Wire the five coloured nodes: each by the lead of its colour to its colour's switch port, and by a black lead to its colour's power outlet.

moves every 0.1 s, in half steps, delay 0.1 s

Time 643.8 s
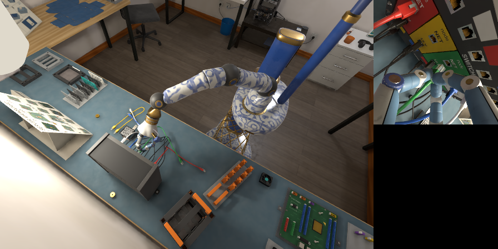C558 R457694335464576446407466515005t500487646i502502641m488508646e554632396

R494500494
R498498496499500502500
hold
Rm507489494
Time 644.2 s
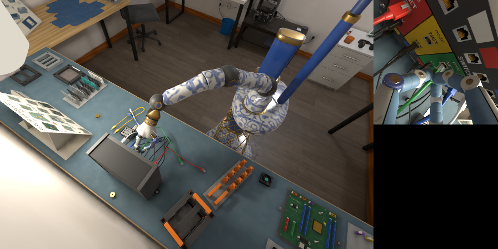C558 R456695334463575445407466515005t500487646i502502641m488508646e554633396

hold
hold
R498498499
hold
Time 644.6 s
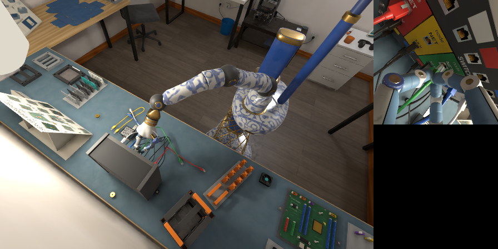C558 R456695334463575445407466515005t500487646i502502641m488507646e554633396

R499500497
hold
R500500500
hold
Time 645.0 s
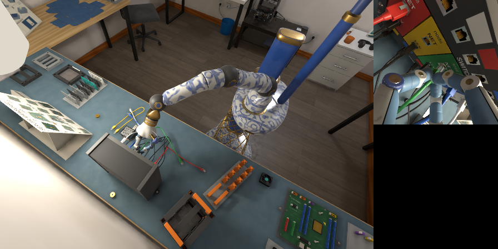C558 R456695333463575445407466515005t500487646i502502641m488507646e554633395

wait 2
R499500497
R498500496
R498500496
R498500496
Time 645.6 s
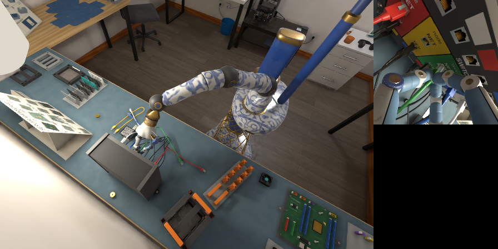C558 R456695333463575445407466515005t500486646i502501641m488507646e554634395

hold
hold
Rt500510496i498499499m509489494
Rt500511494i496497496m511487492
R499500497497500501500t500512494i495497496m512487492
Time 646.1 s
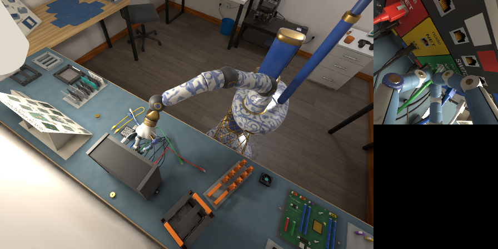C558 R455695333463575445407466515004t500486646i502501641m488507646e553634395

R498500496496500502500i496497497
R498500496495500504500i498498499
R496500495495502504500
R496502495493502503500
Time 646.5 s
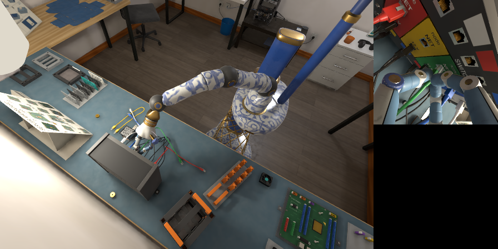C558 R455694332462573444408465516003t500487646i500500639m488507646e553634396

R495502492493500503500
hold
R497500493496500502500i499500500m512486491
R497500493496500502500
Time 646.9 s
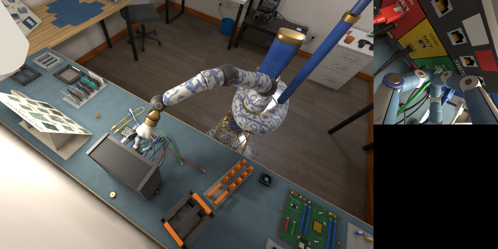C558 R455695332461571441409463517003t500486646i500500640m488507646e553633397

hold
hold
Ri500500501m513487491
R498500496t500507497m507493495
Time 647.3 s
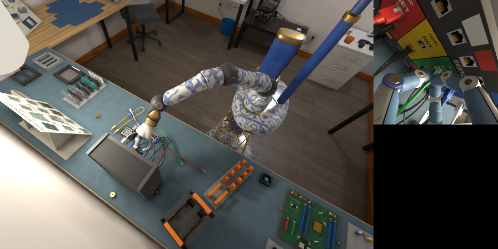C558 R455695332460570440409463518003t500486646i500500640m487506646e553633398

R498500499t500501500i500500499m501499500
R501500503t500499500i501501500m499500500
R502500504t500499500i502501500m499501500
R503502507494500501500t500498499i503502500m498500499
R504506512486498508500t500498499i503502500m498500499
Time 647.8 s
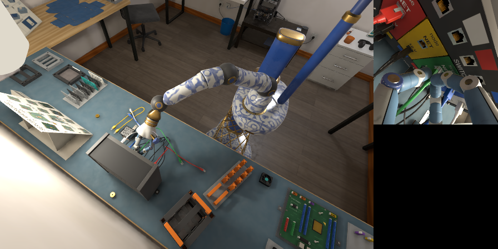C558 R455695332460569440409463518007t500484646i501501640m486508647e553632399

R507512516479498511500t500496500i503502501m497501500
R507514516477498511500t500497500i502501501
R504510509482498510500t500499500i507504503
R501506506490498505500i506504502
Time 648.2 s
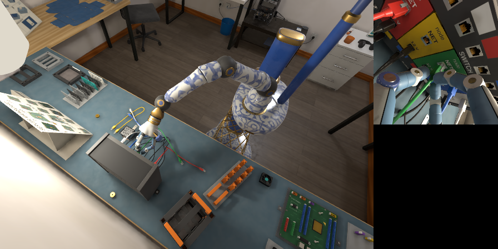C558 R456697334456557430412459522014t500480646i506503641m483509646e551631412

Rt500501500i505503502
Ri505503502m500501500
Rt500503501i503502504m505498500
Rt500503501
